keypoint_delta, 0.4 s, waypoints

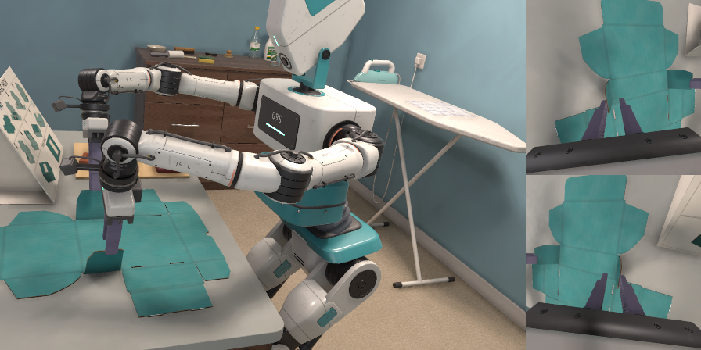R -347 539 1155, 12 94 -31, -37 33 87, 28. L -238 539 900, -14 95 30, -37 -33 87, 29. Base. Camera 625, 5 37 93, 99 -14 0

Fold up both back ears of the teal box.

R519526452504499499507498490 L478527548501498504497497512 B500500500
